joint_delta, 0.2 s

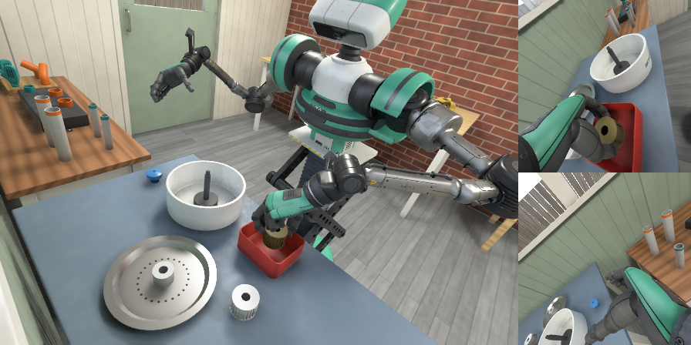R joints -6 38 40 125 -99 70 -120, 450 -336 216, 34 86 -38, 87 -45 -23, 96, tips 15 -12 123, 21 106 124, 4 106 125, -13 107 122, -28 104 102. L joints 65 77 -66 122 83 -51 -5, 449 208 81, 0 0 -100, -68 73 0, 46, tips 16 -12 124, 24 -72 126, 7 -74 126, -10 -43 56, -22 -41 51. Torso joints 236. Camera 821 488 533, -59 -59 -55, -77 62 16

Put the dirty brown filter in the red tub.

L477494488492476527498485t501485498i499507499m500508498r500501500l501501500
